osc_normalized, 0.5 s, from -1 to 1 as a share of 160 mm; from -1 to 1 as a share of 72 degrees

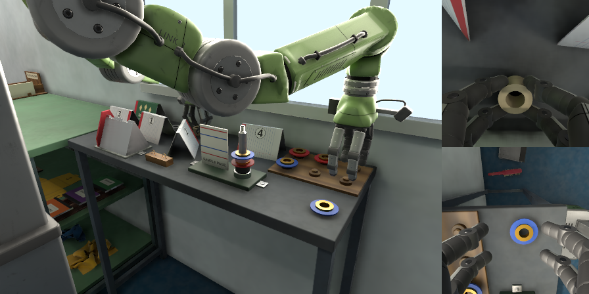R 431 -331 106, 0 0 -100, -100 -7 0, 59, tips 19 -37 147, 18 37 147, -18 37 147, -18 -37 147. L 591 271 22, 0 0 -100, -6 100 0, 15, tips 19 16 146, 18 -16 146, -18 -16 146, -18 16 146. Base. Camera -160 -495 384, 70 61 -38, 65 -76 -3

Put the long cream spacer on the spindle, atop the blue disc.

[0.000, 0.002, 0.000, 0.000, 0.000, 0.000, 0.06, 0.000, 0.000, 0.000, 0.000, 0.000, 0.000, 0.000, 0.000, 0.000, 0.000, 0.000, 0.000, -0.073, -0.255, 0.304, 0.001, -0.002, 0.097, 0.99, 0.000, 0.000, 0.000, 0.000, 0.000, 0.000, 0.000, 0.000, 0.000, 0.000, 0.000, 0.000, 0.000, 0.000, 0.000]
